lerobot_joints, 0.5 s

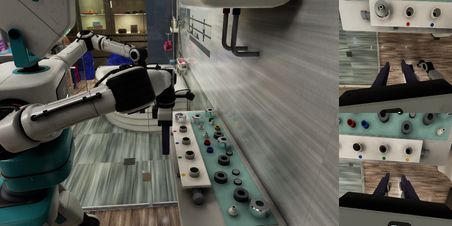R joints 112 18 -110 91 -69 77 -98, 464 -55 131, 0 0 -100, -26 -97 0, 43. L joints 125 56 -123 109 107 -82 46, 426 288 147, -1 0 -100, 0 -100 0, 43. Torso joints 345. Base. Camera 291 -802 614, 22 88 -41, 97 -25 -1
{"right_j1.pos": 111.6, "right_j2.pos": 17.9, "right_j3.pos": -110.4, "right_j4.pos": 90.9, "right_j5.pos": -68.9, "right_j6.pos": 77.0, "right_j7.pos": -98.2, "right_grip.pos": 34, "left_j1.pos": 125.5, "left_j2.pos": 56.4, "left_j3.pos": -123.4, "left_j4.pos": 109.3, "left_j5.pos": 107.4, "left_j6.pos": -81.6, "left_j7.pos": 45.9, "left_grip.pos": 34, "t1.pos": 344.7, "forward.pos": 0.0, "left.pos": 0.0, "turn_left.pos": 0.0}

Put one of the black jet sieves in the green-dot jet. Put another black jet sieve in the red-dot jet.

{"right_j1.pos": 111.6, "right_j2.pos": 17.8, "right_j3.pos": -110.4, "right_j4.pos": 90.9, "right_j5.pos": -69.1, "right_j6.pos": 76.8, "right_j7.pos": -98.0, "right_grip.pos": 34, "left_j1.pos": 118.7, "left_j2.pos": 57.8, "left_j3.pos": -122.2, "left_j4.pos": 90.4, "left_j5.pos": 105.0, "left_j6.pos": -83.0, "left_j7.pos": 27.4, "left_grip.pos": 34, "t1.pos": 344.6, "forward.pos": 0.0, "left.pos": 0.0, "turn_left.pos": 0.0}
